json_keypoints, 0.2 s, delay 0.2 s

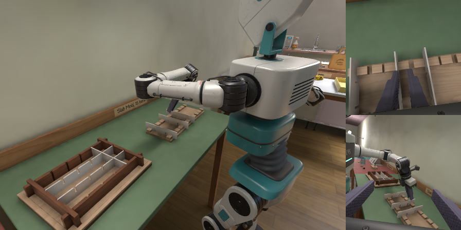R 325 -237 325, 23 97 -7, 97 -23 3, 128. L 501 131 97, 40 16 -90, 36 -93 0, 19. Base. Camera -266 721 538, 70 -56 -44, -61 -79 2
{"right": {"points": [297.0, -353.0, 333.4, 252.9, -219.5, 322.6, 396.8, -253.6, 327.2]}, "left": {"points": [452.6, 111.9, 205.3, 507.7, 112.8, 97.0, 493.7, 149.0, 97.1]}, "base": [0.0, 0.0, 0.000]}

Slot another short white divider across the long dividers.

{"right": {"points": [296.9, -353.1, 333.2, 252.8, -219.7, 322.5, 396.7, -253.7, 327.2]}, "left": {"points": [455.9, 47.2, 204.5, 511.1, 47.6, 96.1, 497.5, 83.9, 96.3]}}
